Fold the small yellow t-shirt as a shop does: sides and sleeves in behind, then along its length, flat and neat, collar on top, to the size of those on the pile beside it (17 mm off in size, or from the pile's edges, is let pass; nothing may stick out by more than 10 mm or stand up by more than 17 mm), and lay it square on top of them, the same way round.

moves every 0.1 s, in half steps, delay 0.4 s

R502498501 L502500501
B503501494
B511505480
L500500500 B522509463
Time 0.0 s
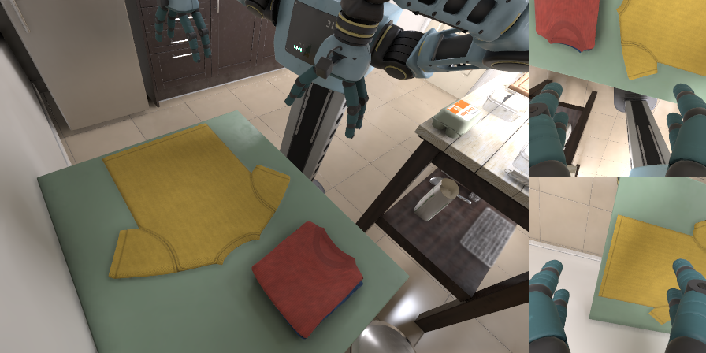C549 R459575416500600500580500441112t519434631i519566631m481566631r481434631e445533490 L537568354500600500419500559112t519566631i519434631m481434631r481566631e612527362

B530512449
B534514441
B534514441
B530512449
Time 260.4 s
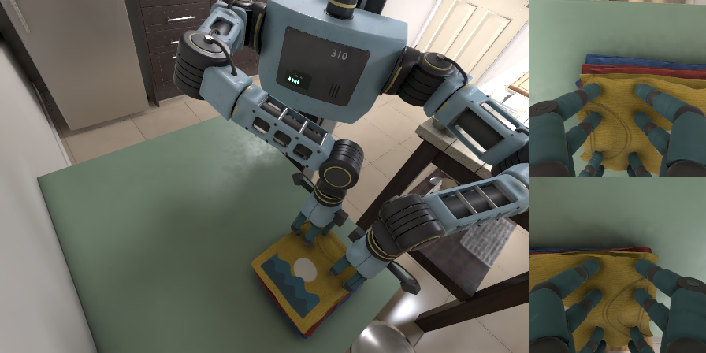C549 R546630324504600495577500564036t519473631i519526631m481526631r481474631e479559365 L564631302497600504423500436035t519526631i519475630m481474631r481526631e635569330

R499490502t499502500 L500488503
R499484502 L499482502r500499500
R500480503 L499478502i500499500
R499476504t500499500 L499476502
R497476503 L499478502
R497476503 L499478502r500501500
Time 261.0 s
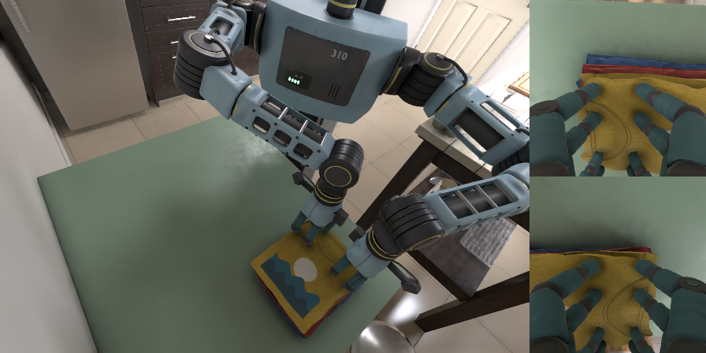C549 R546629324504600495577500564036t519475631i519526631m481526631r481474631e479559365 L564630302497600504423500436036t519526631i519474631m481474631r481526631e635569330

R495478503 L498476499
R492476503 L498474496i500501500
R489474504 L497474495
R489474504 L497474495
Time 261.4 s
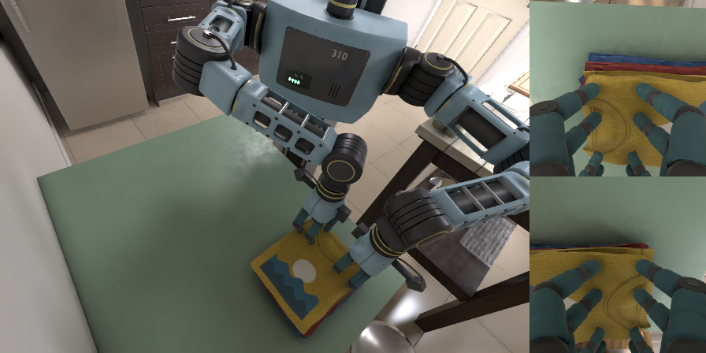C549 R546626324504600495577500563036t518474631i519526631m481526631r481474631e478557365 L564626301497600504423500436036t519526631i519473631m481474631r481526631e635568330

R486474504 L497474492
R485472505 L498472490
R485470505 L496470489
R485472505 L496470489
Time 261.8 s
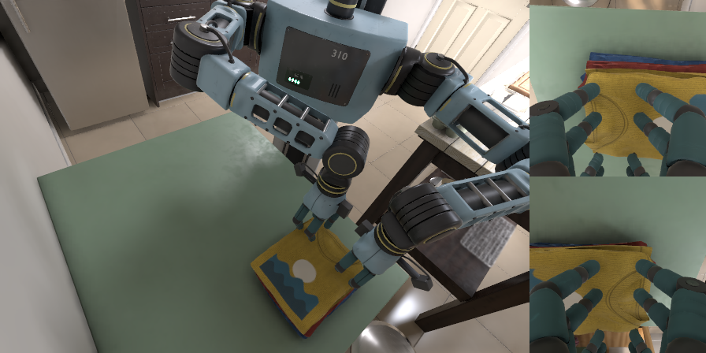C549 R545622324504600495577500563036t518474631i519526631m481526631r481474631e477555366 L563622300497600504423500436036t519526631i519474631m481474631r481526631e635567330

R489480504 L497478492
hold
L500496500500500500500
hold
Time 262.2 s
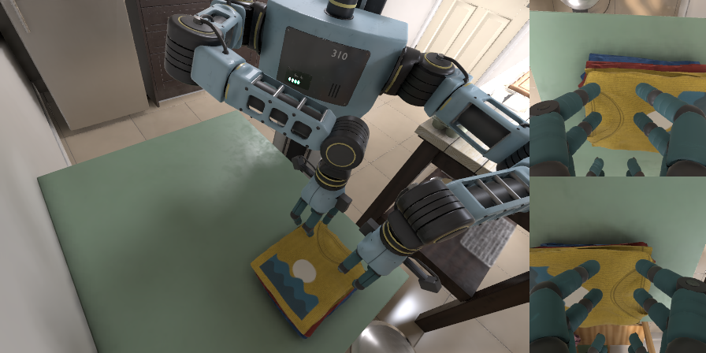C549 R542616324504600495577500563036t518474631i519526631m481526631r481474631e474553366 L563617298497600504423500436036t519526631i519474631m481474631r481526631e634565329

hold
R495488509t500488500i500511500m500512500r500488500 L502488501t500512500i500488500m500488500r500512500
R490478515t500476500i500523500m500524500r500476500 L504476501t500524500i500476500m500476500r500523500
R486470519t500467500i500533500m500534500r500466500 L507468501t500533500i500466500m500466500r500534500
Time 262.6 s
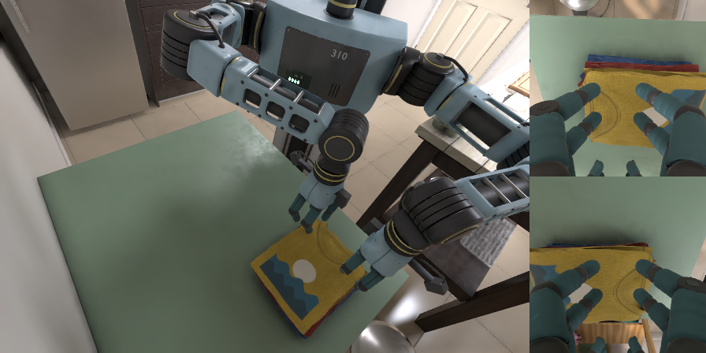C549 R541615324504600495577500563036t518474631i519526631m481526631r481474631e474552367 L563615297497600504423500436036t519526631i519474631m481474631r481526631e633565329

R487468521t500471499i500531499m500531499r500469499 L509466502t500529499i500472500m500472500r500527500
R486470522i500521499 L510466501i500479499m500480499r500520499
R486470522t500492499m500510499e488492505 L510466501i500489499e506482502
R485470524e479482511 L510466501
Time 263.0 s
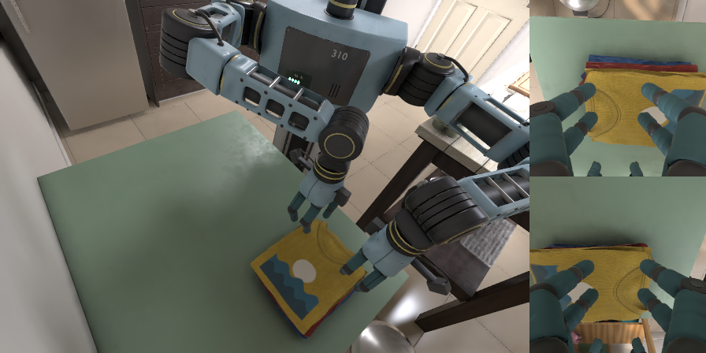C549 R541613325504600495577500563066t518458632i519540632m481540632r481460632e472550367 L564613297497600504423500436066t519542632i519460632m481460632r481540632e634564329

R485472526500498500500 L511468502r500502500
R483472528 L513468503500500500500
R483472528 L513470503
R482474529500500500500 L513470503
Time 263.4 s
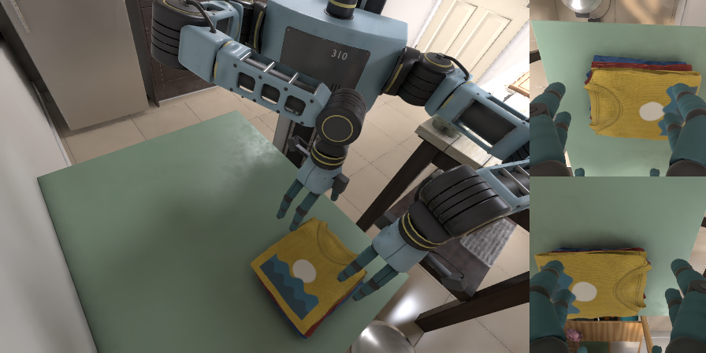C549 R538607329504600495577500563112t518434631i519566631m481566631r481435631e469548369 L566607297497600504423500436112t519566631i519434631m481435631r481565631e635561330

R481474531 L513472503
R479474532 L516472503
R481474534 L514472505
R481476534 L516472506
